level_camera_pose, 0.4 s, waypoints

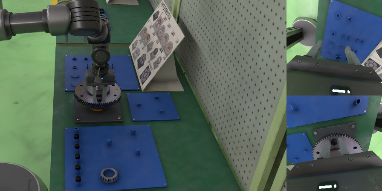R -101 885 1300, 0 100 0, -97 0 -22, 27. L -252 827 1701, 0 100 0, 98 0 21, 75. Base. Camera 987, 5 55 83, 100 -9 0
R475721575500600500403500478027 L437707675500600500598500521075 B500500500

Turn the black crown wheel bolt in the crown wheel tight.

R475721575500600500447500415027
